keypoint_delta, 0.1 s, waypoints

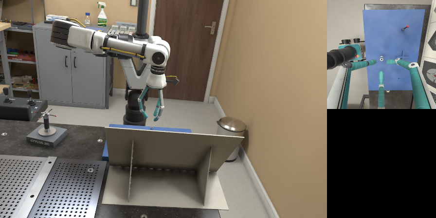R 15 561 1039, -1 100 0, -45 0 -89, 36, tips 0 -25 199, 21 13 199, -21 12 199. Base. Camera 680, 5 45 89, 99 -11 0

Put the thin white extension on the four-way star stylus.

R504513500499500498505500505t500501500i500500500m500500500 B500500500
